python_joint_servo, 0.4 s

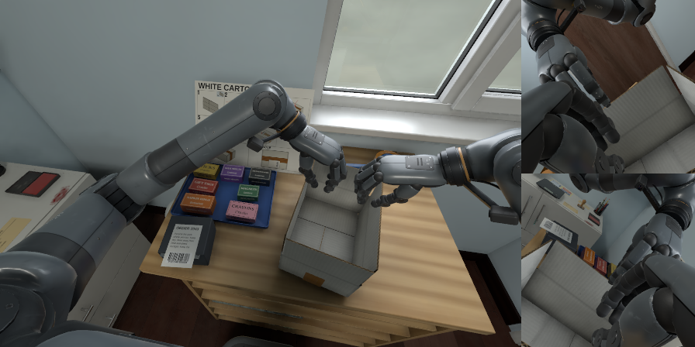R joints 8 52 6 135 96 -82 -29, 432 -173 239, 6 21 -98, 22 95 22, 13, tips 17 32 124, 25 61 125, 6 62 124, -14 62 121. L joints 49 33 -37 112 92 -77 -31, 460 -72 238, -6 -20 -98, 22 95 -21, 13, tips 17 -32 124, 25 -62 125, 6 -62 125, -14 -62 121. Torso joints 717. Base. Camera 128 13 620, 66 11 -74, 16 -99 0
right.servo_j([0.132, 0.914, 0.106, 2.355, 1.680, -1.435, -0.506])
right.gripper.move(0.013)
right.move_thumb(0.017, 0.032, 0.124)
right.move_index(0.025, 0.061, 0.125)
right.move_middle(0.006, 0.062, 0.124)
right.move_ring(-0.014, 0.062, 0.121)
left.servo_j([0.860, 0.570, -0.638, 1.954, 1.605, -1.346, -0.533])
left.gripper.move(0.013)
left.move_thumb(0.017, -0.032, 0.124)
left.move_index(0.025, -0.062, 0.125)
left.move_middle(0.006, -0.062, 0.125)
left.move_ring(-0.014, -0.062, 0.121)
torso.move(0.717)
base.move(0.000, 0.000, 0.000)

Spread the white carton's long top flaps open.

right.servo_j([0.087, 0.897, 0.068, 2.344, 1.634, -1.403, -0.559])
right.move_thumb(0.016, 0.032, 0.123)
right.move_middle(0.006, 0.062, 0.125)
left.servo_j([0.820, 0.566, -0.668, 1.943, 1.575, -1.318, -0.575])
left.move_middle(0.006, -0.062, 0.124)
